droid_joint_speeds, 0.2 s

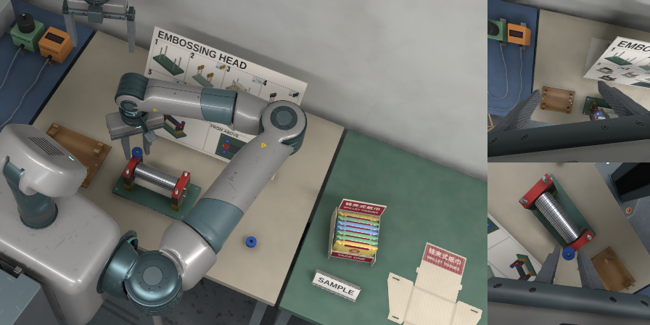R joints 96 12 -91 122 -85 87 -119, 416 32 119, 0 1 -100, -75 66 0, 38. L joints 119 41 -98 106 -66 95 -90, 549 209 293, 0 0 -100, 43 -90 0, 128. Torso joints 633. Base. Camera -295 -490 1617, 48 16 -86, 47 -87 10

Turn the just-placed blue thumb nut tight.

[-0.09, 0.00, 0.09, -0.03, -0.01, 0.10, -2.15, 0.70, 0.00, 0.00, 0.00, 0.00, 0.00, 0.00, 0.00, 0.00, 0.000, 0.000, 0.000, 0.00]
